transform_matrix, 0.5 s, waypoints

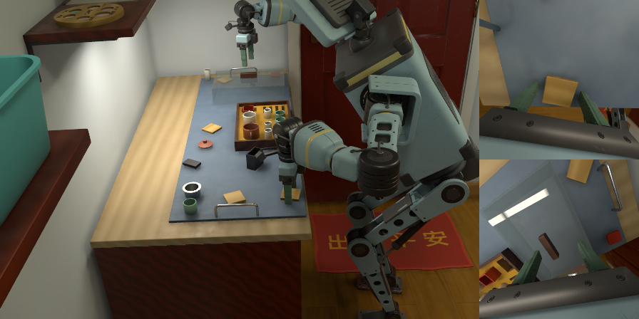R 585 -376 155, 0 -1 -100, -18 -98 1, 72. L 340 386 22, 0 0 -100, -6 -100 0, 78. Base. Camera 204 1681 931, 18 -84 -52, -98 -17 -7
right matrix: 0.984 -0.178 -0.003 0.585 -0.178 -0.984 -0.008 -0.376 -0.001 0.008 -1.000 0.155; gripper: 0.072
left matrix: 0.998 -0.062 -0.003 0.340 -0.062 -0.998 0.003 0.386 -0.004 -0.003 -1.000 0.022; gripper: 0.078
base: 0.000 0.000 0.000

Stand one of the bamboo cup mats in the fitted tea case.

left gripper: 0.045
